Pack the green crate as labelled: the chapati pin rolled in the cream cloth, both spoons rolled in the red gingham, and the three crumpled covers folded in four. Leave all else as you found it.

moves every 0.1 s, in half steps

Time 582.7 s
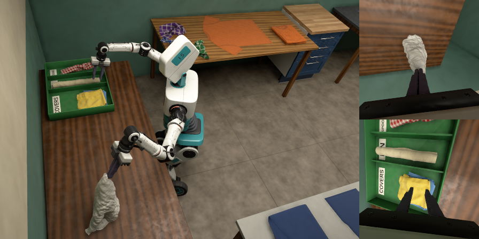C548 R390863657477597488591525532039e474812692 L450818430462585463549485414002e519821469

L502450527499494504500e508462506
L503446530500494506500e508454506
L504444532500494506500e513454509
L504442532500494506500e516450512
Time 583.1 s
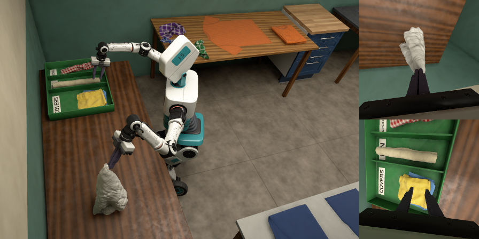C548 R390863657477597488591525532039e474812692 L451806436460583461554486417002e521811471

L506438534500492508500e510448514
L506436534500492508500e509450516
L505446530500492506500e507456517
L503470516e504476511
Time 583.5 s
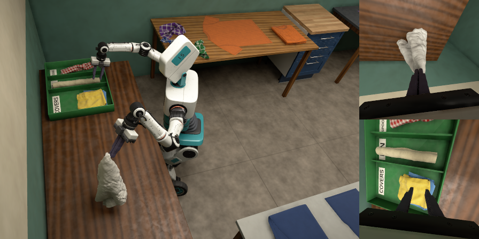C548 R390863657477597488591525532039e474812692 L452793443458581458559489420002e523801474

Le501494504
hold
hold
hold
